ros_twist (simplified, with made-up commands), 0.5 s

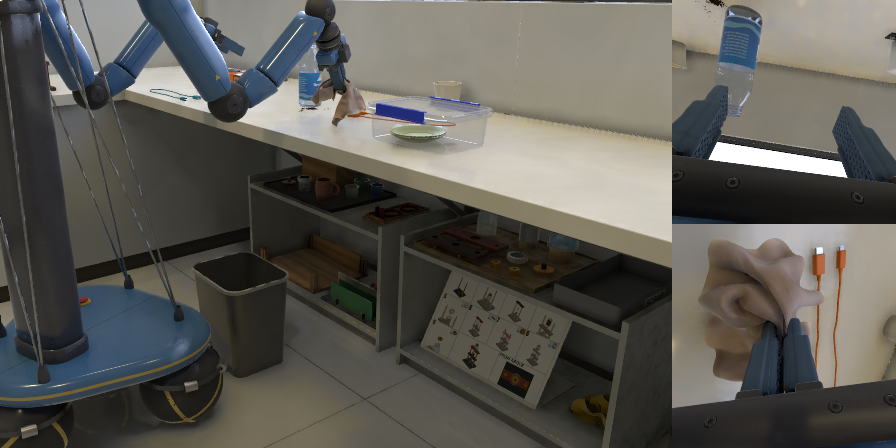R 560 -415 868, 54 7 -84, 83 10 55, 9. L 633 13 932, 79 -38 -49, 43 90 0, 94. Base. Camera -976 -1330 1091, 81 49 -33, 52 -86 0

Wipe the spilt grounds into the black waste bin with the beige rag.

right_twist: {linear: {x: 0.167, y: 0.062, z: 0.009}, angular: {x: 0.01, y: 0.07, z: -0.44}}
right_gripper: {position: 0.004}
left_twist: {linear: {x: 0.125, y: -0.173, z: 0.003}, angular: {x: -0.07, y: -0.16, z: -0.01}}
left_gripper: {position: 0.094}
cmd_vel: {linear: {x: 0.000, y: 0.000}, angular: {z: 0.000}}
